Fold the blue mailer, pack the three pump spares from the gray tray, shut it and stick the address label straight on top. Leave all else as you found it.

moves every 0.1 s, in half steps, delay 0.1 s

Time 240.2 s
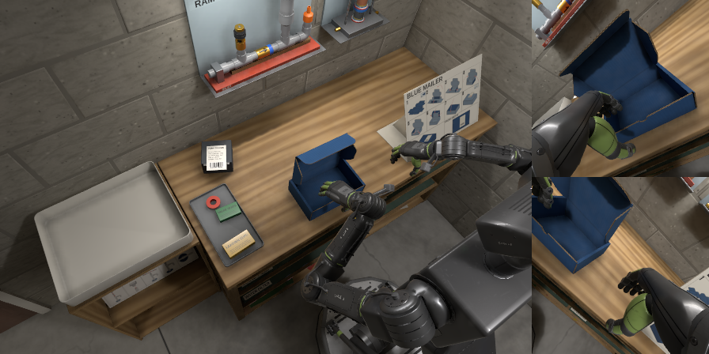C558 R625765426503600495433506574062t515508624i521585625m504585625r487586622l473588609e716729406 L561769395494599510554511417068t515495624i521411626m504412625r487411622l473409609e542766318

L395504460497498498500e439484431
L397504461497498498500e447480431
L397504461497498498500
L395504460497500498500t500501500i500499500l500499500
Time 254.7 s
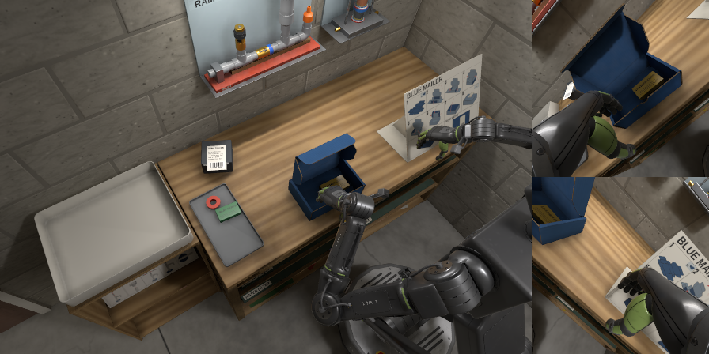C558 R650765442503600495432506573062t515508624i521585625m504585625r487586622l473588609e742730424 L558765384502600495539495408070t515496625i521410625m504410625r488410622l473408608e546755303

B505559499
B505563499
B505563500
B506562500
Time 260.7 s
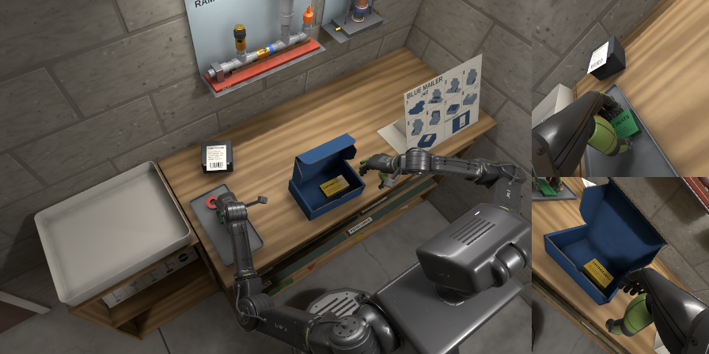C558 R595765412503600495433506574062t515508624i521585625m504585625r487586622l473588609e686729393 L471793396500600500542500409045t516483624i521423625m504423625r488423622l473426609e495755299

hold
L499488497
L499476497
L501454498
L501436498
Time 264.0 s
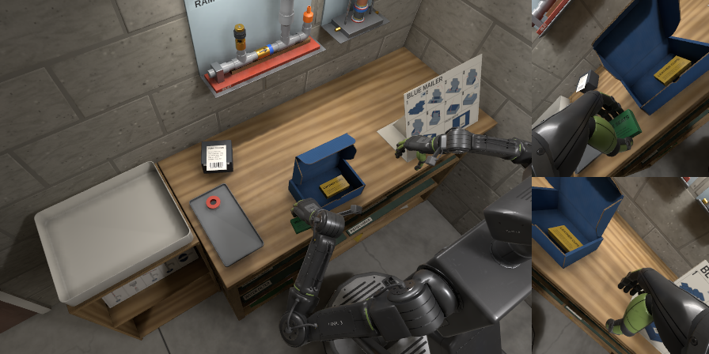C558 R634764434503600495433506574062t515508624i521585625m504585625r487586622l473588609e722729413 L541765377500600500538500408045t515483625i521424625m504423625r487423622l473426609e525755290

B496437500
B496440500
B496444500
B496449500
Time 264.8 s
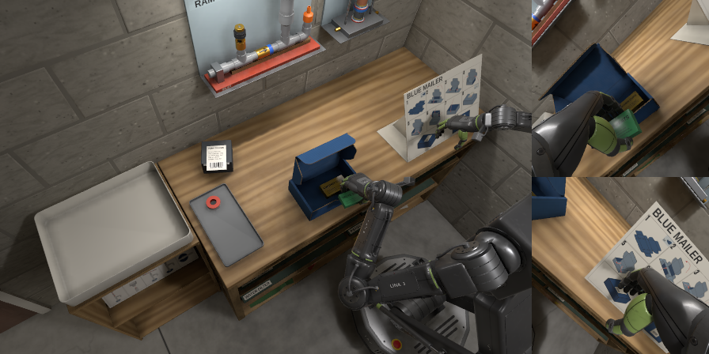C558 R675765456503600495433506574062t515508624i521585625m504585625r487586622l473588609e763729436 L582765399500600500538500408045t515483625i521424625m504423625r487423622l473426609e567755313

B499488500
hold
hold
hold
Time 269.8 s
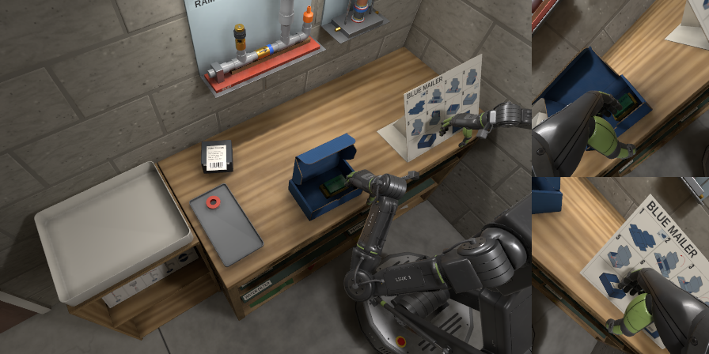C558 R678765458503600495433506574062t515508624i521585625m504585625r487586622l473588609e769729439 L586765401502600495538495408070t515496625i521410625m504411625r487410622l473410609e573755319

B501510500
B502521499
B503532499
B503542499
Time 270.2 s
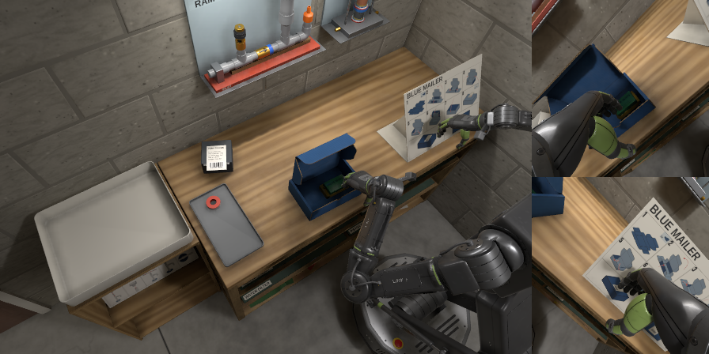C558 R674765456503600495433506574062t515508624i521585625m504585625r487586622l473588609e765729437 L581765399502600495538495408070t515496625i521410625m504411625r487410622l473410609e569755317

B504550499
B504556499
L501498498 B505560499
B505563499
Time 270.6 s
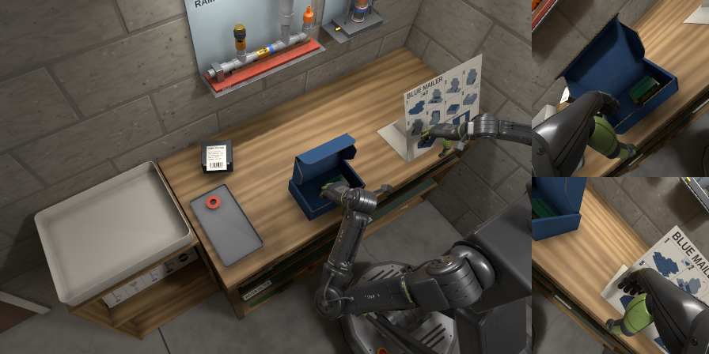C558 R653764445503600495433506574062t515508624i521585625m504585625r487586622l473588609e747730427 L560765388502600495538495408070t515496625i521410625m504411625r487410622l473410609e550755307

B505564498
B505562498
B505558499
B505553499
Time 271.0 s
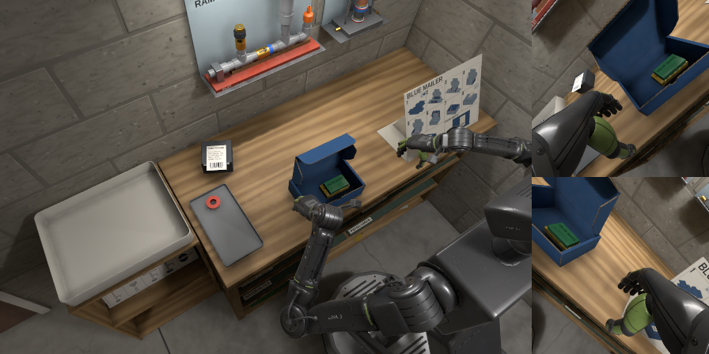C558 R630764432503600495433506574062t515508624i521585625m504585625r487586622l473588609e723729413 L536765376502600495537495407070t515496625i521410625m504411625r487410622l473410609e526755296

B504546499
B503538499
B502527500
B501517500
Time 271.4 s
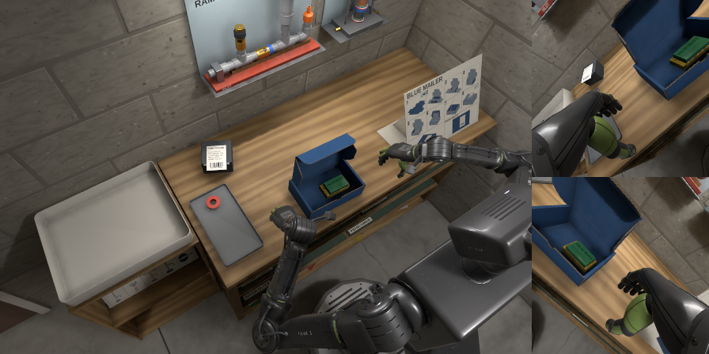C558 R612764422504600496434506575062t515508624i521585625m504585625r487586622l473588609e703729402 L518765367503600495537495407070t515496625i521410625m504411625r487410622l473410609e505756285

hold
hold
hold
hold
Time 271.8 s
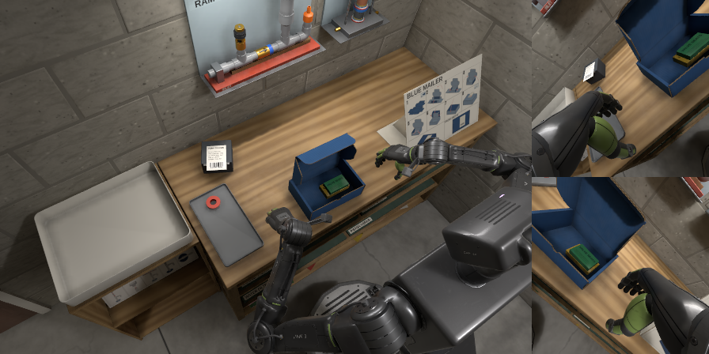C558 R611765422503600495434506575062t515508624i521585625m504585625r487586622l473588609e702729401 L518765366502600495537495407070t515496625i521410625m504411625r487410622l473410609e503756285

hold
hold
hold
hold
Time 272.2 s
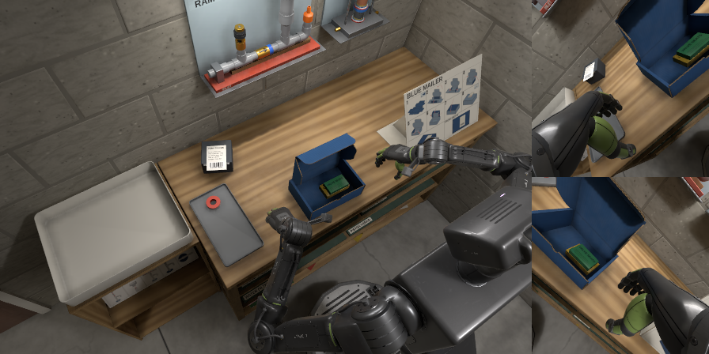C558 R611765422503600495434506574062t515508624i521585625m504585625r487586622l473588609e701729402 L517765366502600495537495407070t515496625i521410625m504411625r487410622l473410609e503755284

hold
L489500507
L472502515
L447506528502500501500
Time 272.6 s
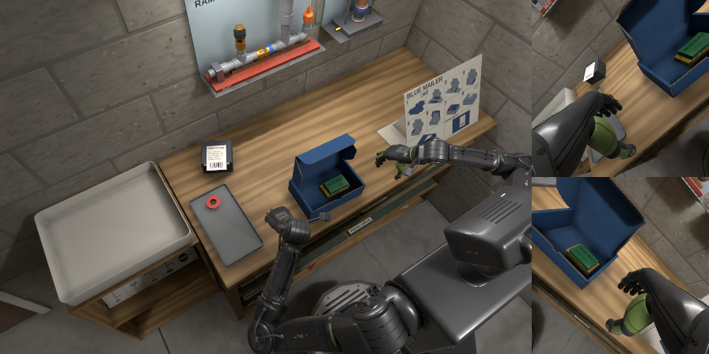C558 R611765422503600495434506575062t515508624i521585625m504585625r487586622l473588609e701729402 L516765367502600495537495407070t515496625i521410625m504411625r487410622l473410609e503755285

L425510541
L413512549
L409512552504500500500
L409512552
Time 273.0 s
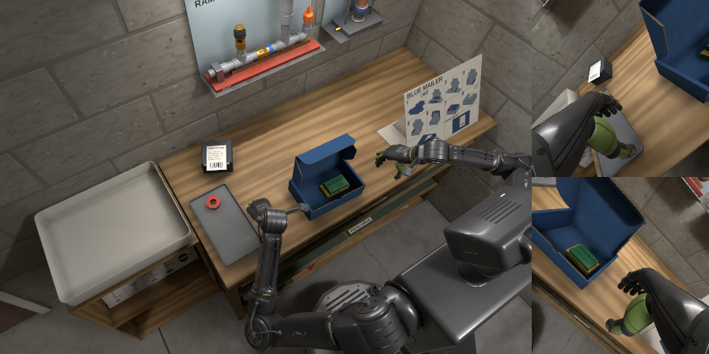C558 R611765422503600495434506575062t515508624i521585625m504585625r487586622l473588609e701729402 L499768377502600496537495407070t515496625i521410625m504411625r487410622l473410609e502753288

L409512552503500502500
L410512555
L408514554503500502500
L411514553
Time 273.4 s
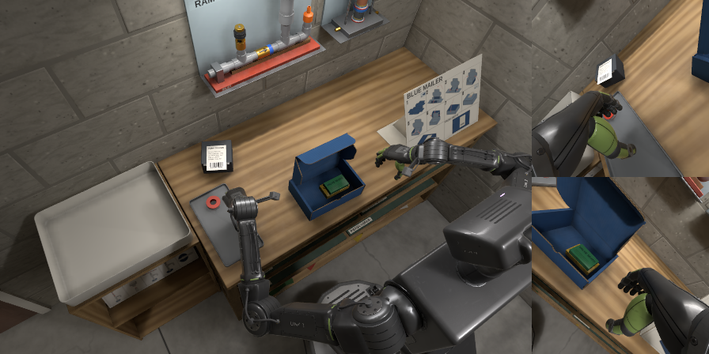C558 R611765422503600495434506575062t515508624i521585625m504585625r487586622l473588609e701729402 L479771389502600497537497407070t515496625i521410625m504411625r487410622l473410609e500750296

L411512553503500502500
L413510552505500503500
L421510548
L441508534
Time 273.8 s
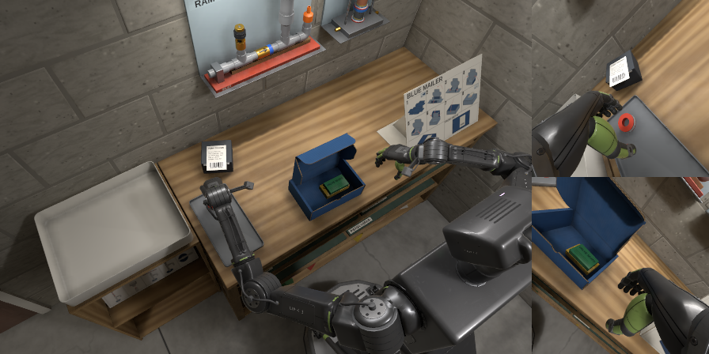C558 R611765422503600495434506575062t515508624i521585625m504585625r487586622l473588609e701729402 L457775402501600499537499407070t515496625i521410625m504411625r487410622l473410609e500740314

L466504521
L485500509
L496496502
hold
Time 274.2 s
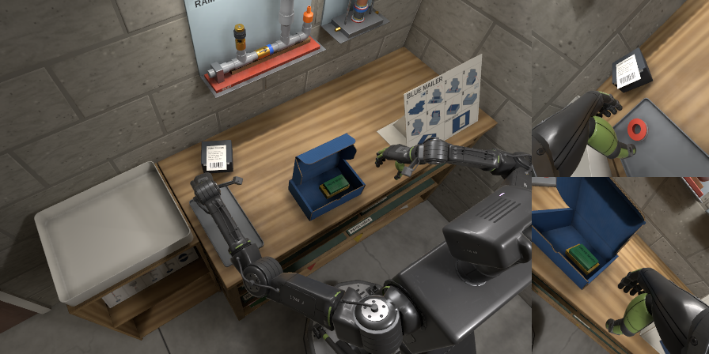C558 R611765422503600495434506575062t515508624i521585625m504585625r487586622l473588609e701729402 L452776405500600499537499407070t515496625i521410625m504411625r487410622l473410609e500736319

hold
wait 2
L502510497
L503526495
L503548492
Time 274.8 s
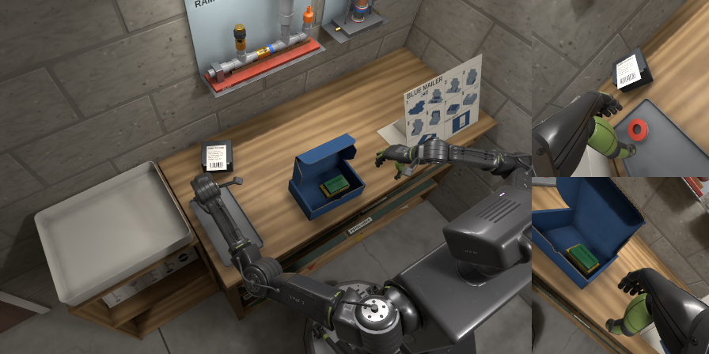C558 R611765422503600495434506575062t515508624i521585625m504585625r487586622l473588609e701729402 L452776405500600500537500407070t515496625i521410625m504411625r487410622l473410609e500737319

L503562492i500501500
L503562495i500501500
L504552498t500497500i500503500m500503500r500503500l499501500
L502534497m500501500
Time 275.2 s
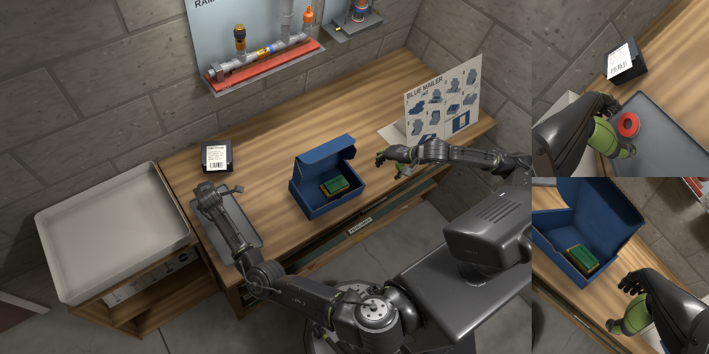C558 R611765422503600495434506575062t515508624i521585625m504585625r487586622l473588609e701729402 L453789404500600500537499407070t515496625i521411625m504411625r487410622l473410609e502741319

L502518497m500502500
L501506498t500497500i500503500m500501500
Lt500501500i500501500m500501500
Lt500495500i500503500m500502500
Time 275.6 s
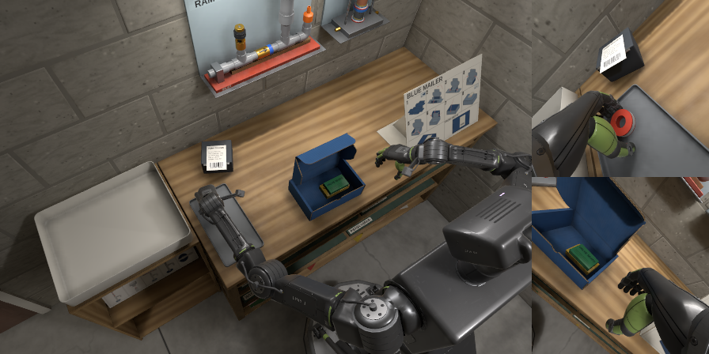C558 R611765422503600495434506575062t515508624i521585625m504585625r487586622l473588609e701729402 L453794404500600500538500407065t515493625i521414625m504413625r488413622l473414610e504742319

Lt500497500i500503500m500504500r500504500l499500499
Lm500501500l499501499
Lm500503500l499499499
Lt500496500i500503500m500501500l499498498
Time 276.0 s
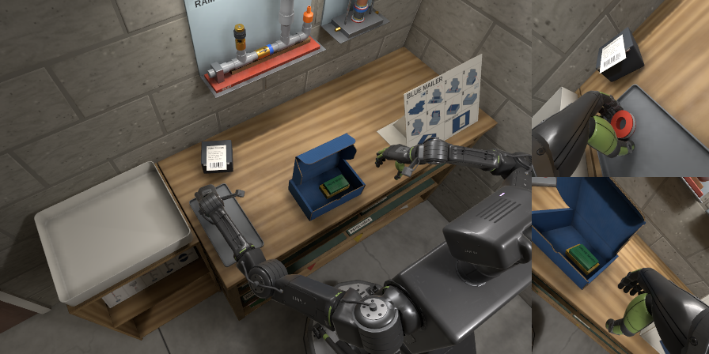C558 R611765422503600495434506575062t515508624i521585625m504585625r487586622l473588609e701729402 L453794404500600500537500407058t515490625i521417625m504416625r488416622l473417611e504742319

Lt500497500i500504500m500505500r500505500l499496498
Lt500496500m500505500
Lt500497500m500502500l500503499
Lt499499500m500502500
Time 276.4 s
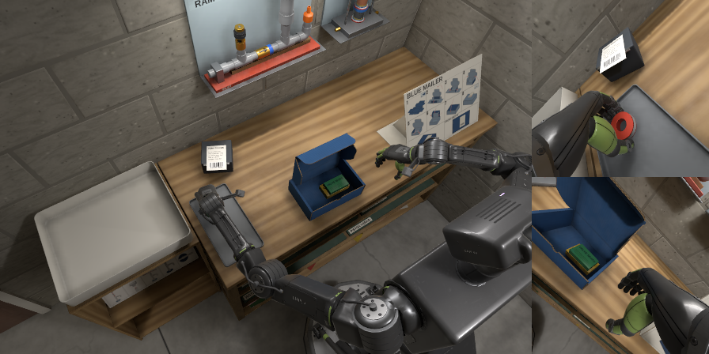C558 R611765422503600495434506575062t515508624i521585625m504585625r487586622l473588609e701729402 L453794404500600500537500407052t516487625i521421625m504419626r488420622l473414609e504742319

Lt500496500i500503500r500504500l500507500
Lt500490498i500506499m500504499
Lt501486498i500508499m500504499r500505500l500505500
Lm500504499
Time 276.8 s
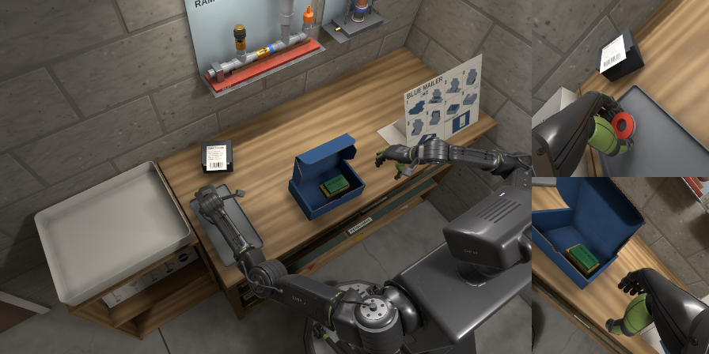C558 R611765422503600495434506575062t515508624i521585625m504585625r487586622l473588609e701729402 L453794404500600500537500407048t515484625i521422625m504421625r488424622l473421609e504742319

Lt501487498i500509499m500506499r500503500l500504500
Lr500502500
Lt500487498
hold
hold
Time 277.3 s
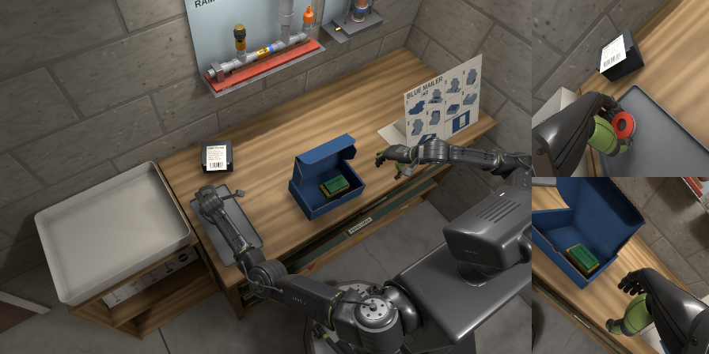C558 R611765422503600495434506575062t515508624i521585625m504585625r487586622l473588609e701729402 L453794404500600500537500407046t515483624i521423625m504422625r488428622l473426609e504742319

L501488498
L501476498
L501456498
L502436497
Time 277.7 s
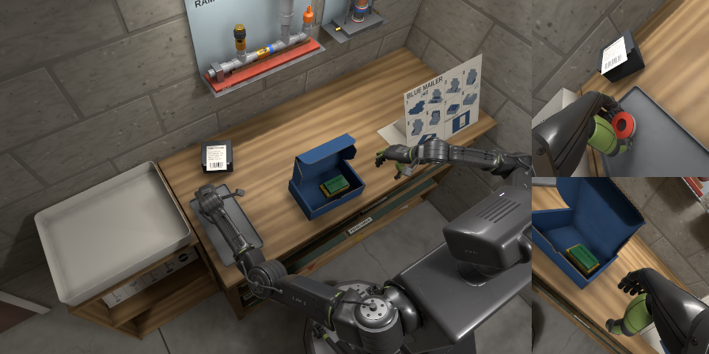C558 R611765422503600495434506575062t515508624i521585625m504585625r487586622l473588609e701729402 L453792404500600500537500407046t515483624i521423625m504422625r488428622l473426609e503742319

L507420493
L517418487
L543436473
L567458459
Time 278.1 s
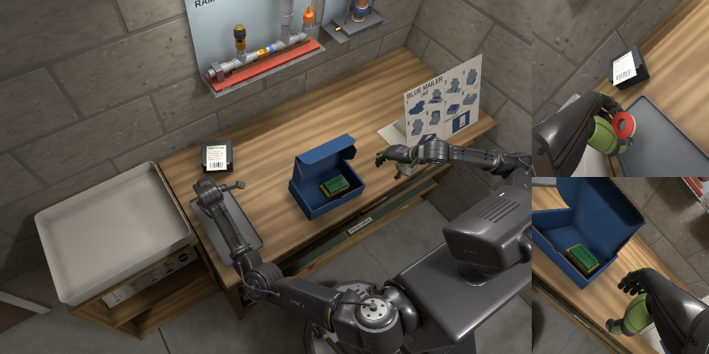C558 R611765422503600495434506575062t515508624i521585625m504585625r487586622l473588609e701729402 L455777403500600500538500407046t515483624i521423625m504422625r488428622l473426609e500740315

L584476448
L593484445e498532431
L596488444
L596488444
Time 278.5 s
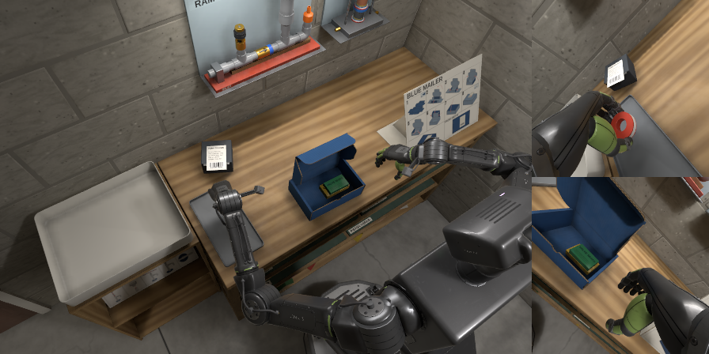C558 R611765422503600495434506575062t515508624i521585625m504585625r487586622l473588609e701729402 L472770393499600500538500407046t515483624i521423625m504422625r488428622l473426609e499747301

L596488444
L596488444
L596488444
L596488444500500500500
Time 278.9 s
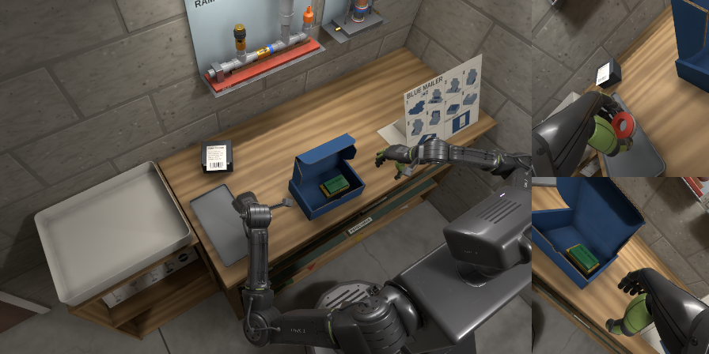C558 R611765422503600495434506575062t515508624i521585625m504585625r487586622l473588609e701729402 L492768381500600500537500407046t515483624i521423625m504422625r488428622l473426609e501752289

L592488446
L584490451
L565492463
L541494476
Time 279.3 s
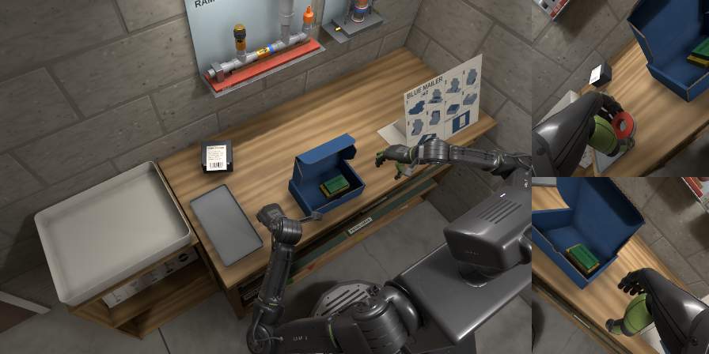C558 R611765422503600495434506575062t515508624i521585625m504585625r487586622l473588609e701729402 L512765369499600501537501407046t515483624i521423625m504422625r488428622l473426609e503755282

L519498488
hold
hold
L501498498
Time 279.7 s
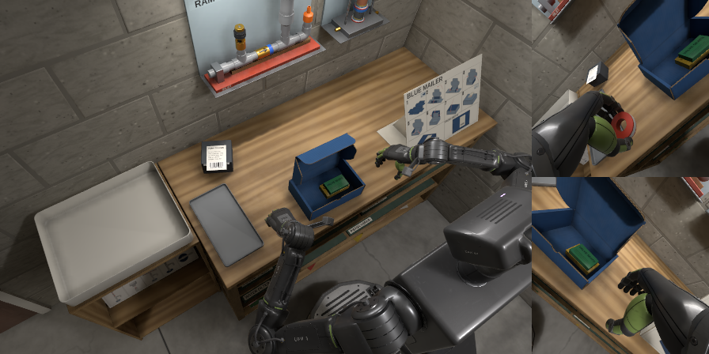C558 R611765422503600495434506575062t515508624i521585625m504585625r487586622l473588609e701729402 L517765366500600500537500407046t515483624i521423625m504422625r488428622l473426609e504756282

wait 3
L501498498
hold
hold
B499496500
B498486500
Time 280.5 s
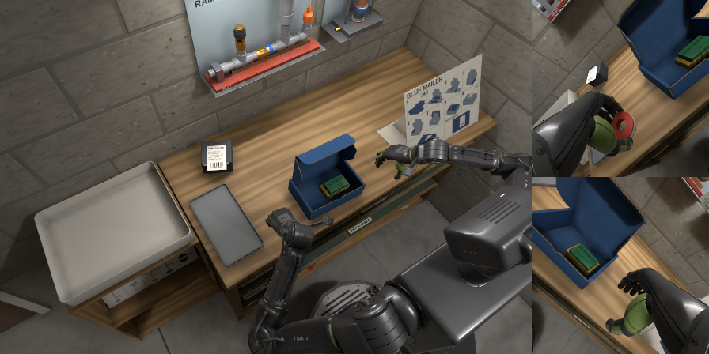C558 R611765422503600495434506575062t515508624i521585625m504585625r487586622l473588609e701729402 L518765367500600500537500407046t515483624i521423625m504422625r488428622l473426609e504756282

B496472501
B493459501
B491451501
B491447501
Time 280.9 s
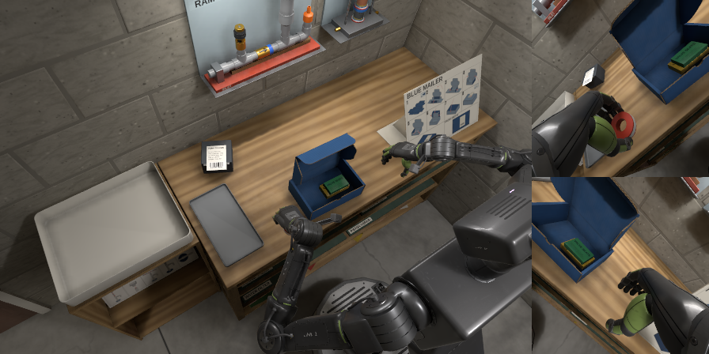C558 R620764426504600496433506574062t515508624i521585625m504585625r487586622l473588609e712729406 L526765370501600500538500407046t515483624i521423625m504422625r488428622l473426609e514756287

B492449501
B493456501
B494467501
B496481501
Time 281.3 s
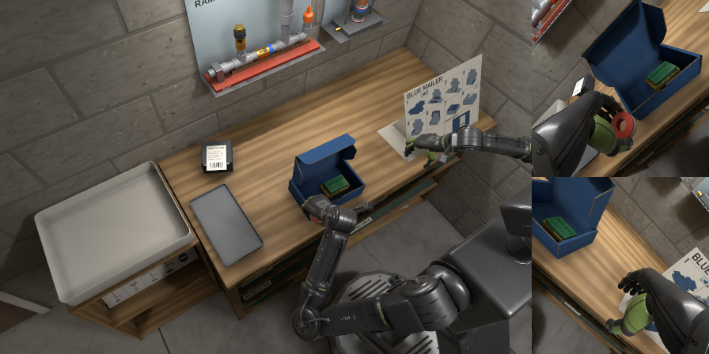C558 R642765435503600495433506574062t515508624i521585625m504585625r487586622l473588609e731729415 L549765379499600500538500407046t515483624i521423625m504422625r488428622l473426609e534756294

hold
hold
hold
hold
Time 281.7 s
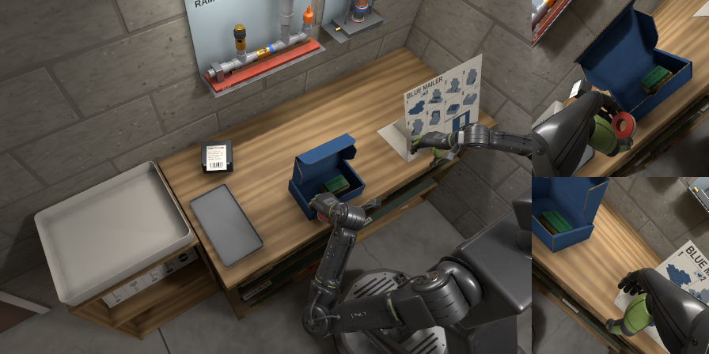C558 R645764436503600495433506574062t515508624i521585625m504585625r487586622l473588609e735730417 L552765380500600500538500407046t515483624i521423625m504422625r488428622l473426609e539756295

hold
Lt502486498i499509499m501505499
hold
hold
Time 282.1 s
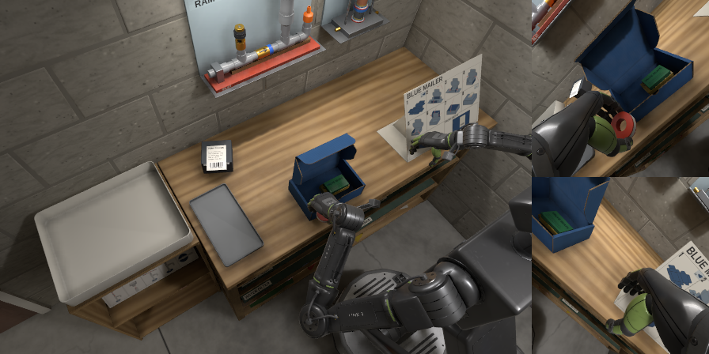C558 R645765436503600495433506574062t515508624i521585625m504585625r487586622l473588609e736729417 L552765380500600500538500407046t515483624i521423625m504422625r488428622l473426609e539756296

hold
L501500513500498500500
L503504533500496500500
L504508561500492500500
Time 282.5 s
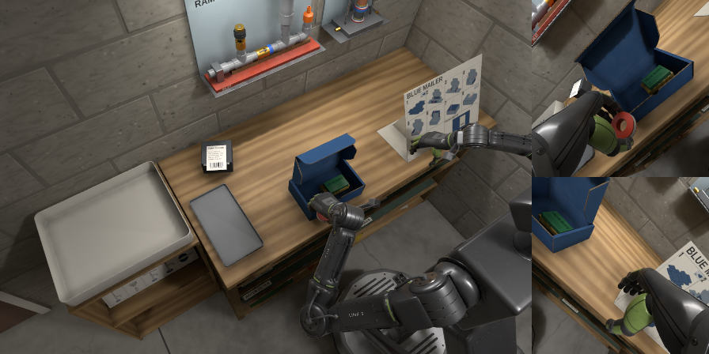C558 R645765436503600495433506574062t515508624i521585625m504585625r487586622l473588609e736729417 L552765381500600500538500408046t516483624i521423625m504422625r488428622l473426609e539756297

L505514586500488500500
L505520598500488500500
R501498498 L501528595502488501500t500486498
L494544577502492501500
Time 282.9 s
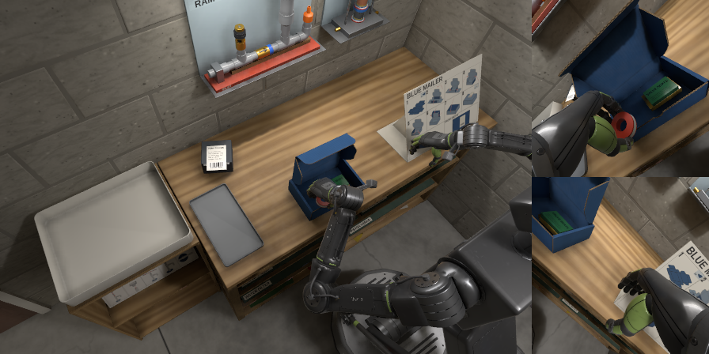C558 R645765437503600495433506574062t515508624i521585625m504585625r487586622l473588609e736729417 L553769399500600499545499411046t516483624i521423625m504422625r488428622l473426609e543758314

L488562556502496501500
L489576533
L491578514
L493566503
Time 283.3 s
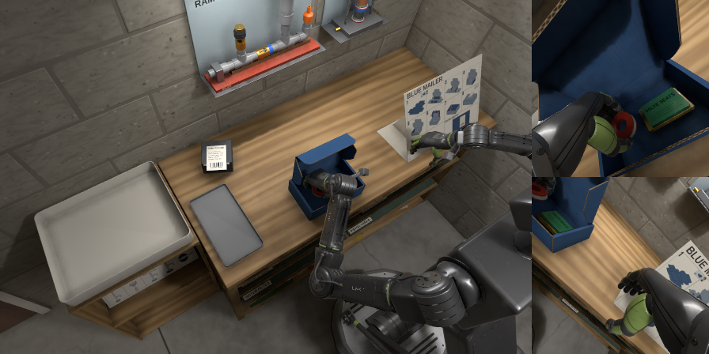C558 R645765437503600495433506574062t515508624i521585625m504585625r487586622l473588609e736729417 L552781412500600499549499413046t516483624i521423625m504422625r488428622l473426609e549761321

L498552499t500490498i500507499m500504499
L499532497t500496500i500502500m500501500
L499516497t500501500i500499500m500499500r500499500l500499500
Lt500503500i500497500m500497500r500496500l500496500
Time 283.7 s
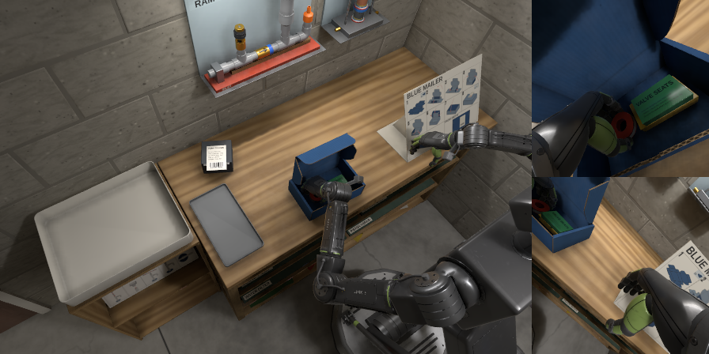C558 R645765436503600495433506574062t515508624i521585625m504585625r487586622l473588609e736729417 L551793413500600500549500413046t515484624i521423625m504422625r488428622l473426609e551764318

Lt500505500i500495500m500495500r500494500l500494500
Lt500512500i500488500m500489500r500487500l500485500
Lt500509500i500492500m500492500r500487500
Lt500505500m500496500
